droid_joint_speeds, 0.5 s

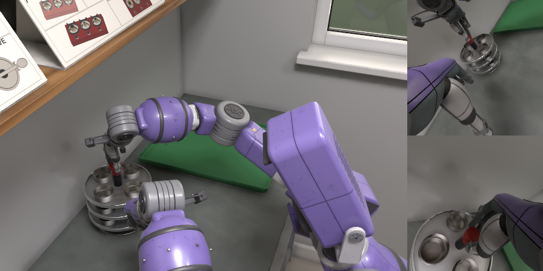R joints 152 42 -102 70 69 -104 88, 623 -370 202, 1 0 -100, 35 -94 0, 26, tips 14 27 124, 25 67 125, 7 68 125, -10 43 56. L joints 139 18 -71 89 95 -77 16, 506 -83 226, 0 0 -100, -51 86 0, 65, tips 15 8 124, 15 -100 126, 6 -44 74, -10 -40 66. Torso joints 306. Base. Camera 411 591 952, -3 -82 -57, -100 4 0

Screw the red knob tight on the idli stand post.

[0.01, -0.14, -0.10, -0.21, 0.07, -0.11, 0.20, 0.68, -0.002, -0.029, 0.008, 0.003, 0.014, 0.002, 0.001, 0.022, 0.005, 0.000, 0.000, 0.000, 0.00, 0.00, 0.00, 0.00, 0.00, 0.00, 0.00, 0.32, 0.000, 0.000, 0.000, 0.000, 0.000, 0.000, 0.000, 0.000, 0.000, 0.000, 0.000, 0.000, -0.002, 0.000, 0.000, 0.000]
